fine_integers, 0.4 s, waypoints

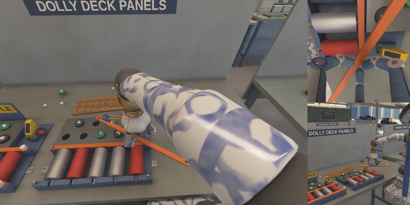R 319 190 965, 4 0 -100, 85 -53 4, 15, tips 0 -19 132, 11 9 130, -10 9 130. Base. Camera 23 147 1418, 73 -3 -69, -5 -100 0
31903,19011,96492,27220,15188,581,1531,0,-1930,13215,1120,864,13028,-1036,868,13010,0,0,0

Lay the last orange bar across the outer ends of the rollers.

23444,30604,94033,23253,20461,720,75,0,-1372,12948,976,480,12840,-871,465,12760,-2,-5,0
